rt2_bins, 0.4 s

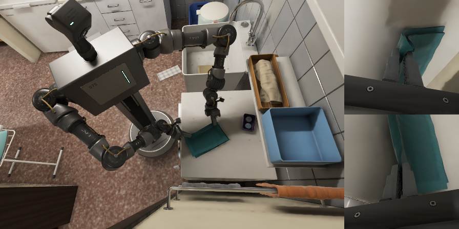R 440 216 43, 49 61 -62, 83 -11 55, 5. L 465 399 42, 53 -16 -83, 83 -11 55, 9. Base. Camera 687 73 1042, -39 12 -91, 54 83 -12

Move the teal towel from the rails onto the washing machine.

0 119 129 122 129 132 128 240 119 129 122 128 131 128 234 128 128 128
